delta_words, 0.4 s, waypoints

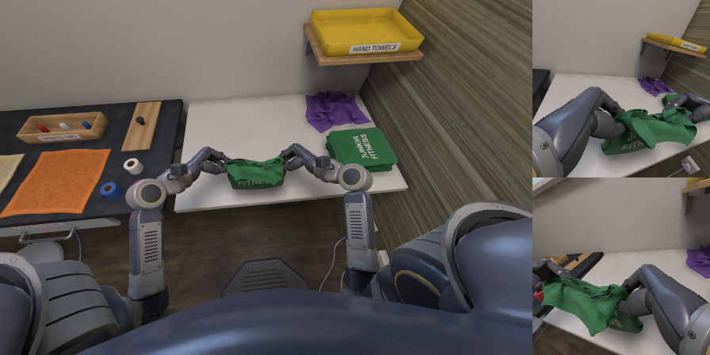R 34 506 339, -79 61 0, -10 -13 99, 3, tips 14 34 126, 22 52 126, 5 52 126, -12 47 120, -27 49 110. L -110 489 324, 78 61 16, 11 13 -99, 3, tips 14 -35 125, 21 -53 126, 5 -53 127, -11 -43 119, -28 -49 109. Base. Head -6 60. Camera 1465, 0 87 50, 100 0 0

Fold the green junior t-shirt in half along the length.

R up 1 away 1 tipnear 1 close 3t508551471i496471484m500485492r500499499l500500500 L away 1 tipnear 2 close 3t508450471i497529485m500516491r500500500l500500500 B500500500
